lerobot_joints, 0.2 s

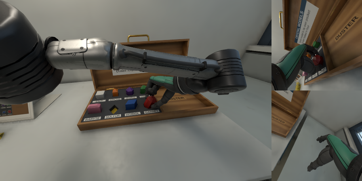R joints 115 81 -43 102 86 -101 18, 520 -418 189, 1 0 -100, 100 1 1, 96, tips 15 -12 123, 23 106 124, 6 106 125, -10 40 66, -21 39 60. L joints 144 -2 -104 86 74 -111 87, 578 -15 50, 3 51 -86, -93 -29 -21, 32, tips 16 -24 124, 24 -72 125, 6 -71 125, -10 -43 56, -22 -42 51. Torso joints 45. Base. Head 6 5. Camera 293 10 268, 86 10 -51, 9 -99 -5
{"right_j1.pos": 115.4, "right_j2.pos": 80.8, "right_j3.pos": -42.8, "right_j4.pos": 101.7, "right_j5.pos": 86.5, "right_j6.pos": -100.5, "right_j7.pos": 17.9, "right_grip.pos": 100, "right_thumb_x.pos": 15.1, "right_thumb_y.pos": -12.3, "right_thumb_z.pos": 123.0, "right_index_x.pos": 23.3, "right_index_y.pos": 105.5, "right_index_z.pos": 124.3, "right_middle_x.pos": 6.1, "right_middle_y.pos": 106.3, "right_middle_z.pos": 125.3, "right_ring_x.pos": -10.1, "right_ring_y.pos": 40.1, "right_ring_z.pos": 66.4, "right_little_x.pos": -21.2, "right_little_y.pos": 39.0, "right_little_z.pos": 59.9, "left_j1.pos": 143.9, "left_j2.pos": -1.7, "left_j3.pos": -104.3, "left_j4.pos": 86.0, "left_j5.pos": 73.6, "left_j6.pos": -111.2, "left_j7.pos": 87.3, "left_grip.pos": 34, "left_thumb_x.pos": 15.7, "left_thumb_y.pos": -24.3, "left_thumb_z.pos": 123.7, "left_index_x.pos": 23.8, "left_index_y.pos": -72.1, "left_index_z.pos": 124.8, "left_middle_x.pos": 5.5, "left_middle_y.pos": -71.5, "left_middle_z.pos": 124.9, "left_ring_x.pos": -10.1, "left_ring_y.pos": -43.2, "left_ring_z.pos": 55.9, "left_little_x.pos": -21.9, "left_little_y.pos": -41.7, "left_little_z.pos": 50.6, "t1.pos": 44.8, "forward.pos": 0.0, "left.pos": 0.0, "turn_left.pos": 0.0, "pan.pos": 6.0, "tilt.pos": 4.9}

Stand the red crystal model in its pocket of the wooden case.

{"right_j1.pos": 115.4, "right_j2.pos": 80.8, "right_j3.pos": -42.8, "right_j4.pos": 101.7, "right_j5.pos": 86.5, "right_j6.pos": -100.4, "right_j7.pos": 17.8, "right_grip.pos": 100, "right_thumb_x.pos": 14.9, "right_thumb_y.pos": -12.0, "right_thumb_z.pos": 123.1, "right_index_x.pos": 22.6, "right_index_y.pos": 105.6, "right_index_z.pos": 124.3, "right_middle_x.pos": 5.4, "right_middle_y.pos": 106.3, "right_middle_z.pos": 125.3, "right_ring_x.pos": -10.2, "right_ring_y.pos": 40.3, "right_ring_z.pos": 66.3, "right_little_x.pos": -20.9, "right_little_y.pos": 39.1, "right_little_z.pos": 59.9, "left_j1.pos": 143.7, "left_j2.pos": -1.7, "left_j3.pos": -104.4, "left_j4.pos": 86.0, "left_j5.pos": 73.6, "left_j6.pos": -111.1, "left_j7.pos": 87.4, "left_grip.pos": 18, "left_thumb_x.pos": 17.7, "left_thumb_y.pos": -42.6, "left_thumb_z.pos": 118.7, "left_index_x.pos": 21.9, "left_index_y.pos": -60.1, "left_index_z.pos": 121.8, "left_middle_x.pos": 5.8, "left_middle_y.pos": -62.6, "left_middle_z.pos": 122.2, "left_ring_x.pos": -10.2, "left_ring_y.pos": -43.4, "left_ring_z.pos": 55.7, "left_little_x.pos": -21.5, "left_little_y.pos": -41.7, "left_little_z.pos": 50.6, "t1.pos": 44.8, "forward.pos": -0.1, "left.pos": 0.1, "turn_left.pos": 0.0, "pan.pos": 6.0, "tilt.pos": 4.9}
